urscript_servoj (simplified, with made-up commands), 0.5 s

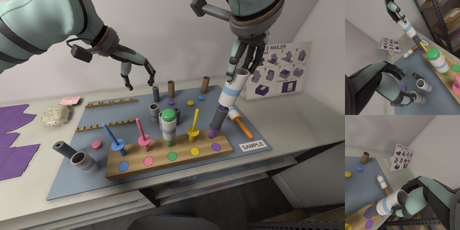R joints 150 57 -103 106 -121 129 -105, 459 -143 1160, 0 1 -100, 57 -82 0, 39, tips 13 14 104, 18 66 106, 3 66 106. L joints 100 70 -56 106 132 -84 26, 492 117 1105, 0 1 -100, -48 88 1, 48, tips 13 -9 104, 18 -70 105, 3 -70 105. Torso joints 187. Base. Head 3 36. Camera 184 5 1304, 68 4 -73, 4 -100 -1
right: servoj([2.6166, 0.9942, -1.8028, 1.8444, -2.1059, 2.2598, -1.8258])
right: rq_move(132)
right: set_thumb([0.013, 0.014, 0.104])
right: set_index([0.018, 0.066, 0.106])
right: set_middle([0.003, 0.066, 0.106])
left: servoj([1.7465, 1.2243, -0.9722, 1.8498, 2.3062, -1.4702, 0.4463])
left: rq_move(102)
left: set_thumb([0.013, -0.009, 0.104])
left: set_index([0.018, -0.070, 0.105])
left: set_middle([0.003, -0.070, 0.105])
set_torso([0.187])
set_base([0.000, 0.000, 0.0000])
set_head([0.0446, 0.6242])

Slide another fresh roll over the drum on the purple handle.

right: servoj([2.6047, 0.9771, -1.8058, 1.8662, -2.1154, 2.2581, -1.7952])
right: rq_move(179)
right: set_thumb([0.013, 0.017, 0.104])
right: set_index([0.018, 0.064, 0.105])
right: set_middle([0.003, 0.065, 0.106])
left: rq_move(101)
left: set_index([0.017, -0.070, 0.105])
set_base([0.000, 0.000, 0.0001])
set_head([0.0446, 0.6217])
